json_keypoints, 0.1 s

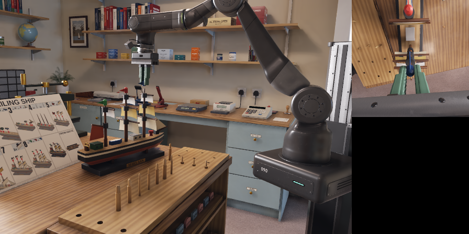R 373 -559 324, 3 1 -100, 36 -93 0, 13. Base. Camera 928 543 403, -54 -82 -18, -84 54 3
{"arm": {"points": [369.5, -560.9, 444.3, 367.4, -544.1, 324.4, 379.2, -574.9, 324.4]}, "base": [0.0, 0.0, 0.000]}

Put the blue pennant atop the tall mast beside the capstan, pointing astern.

{"arm": {"points": [369.2, -561.2, 442.8, 368.1, -547.0, 322.9, 377.7, -572.3, 322.9]}, "base": [-0.2, -0.1, 0.000]}
